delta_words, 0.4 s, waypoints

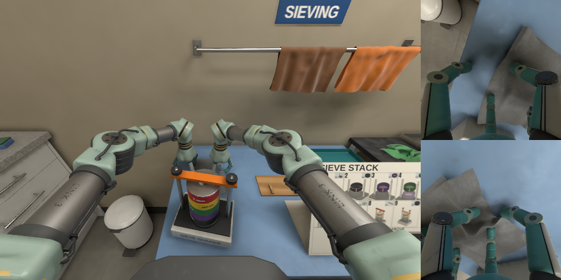R 44 571 522, 0 100 0, 47 0 -88, 40, tips 0 -31 145, 24 14 145, -22 13 144. L -110 569 527, 0 100 0, 53 0 85, 78, tips 0 46 147, 40 -23 146, -42 -25 147. Base. Head 0 36. Camera 1385, 0 59 81, 100 0 0

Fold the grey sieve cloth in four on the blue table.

R up 3 tipaway 0 open 5t500499502i502502502m498501501 L up 1 away 1 tipaway 0 close 2t500500500i500500500m503502500 B500500500 E500499
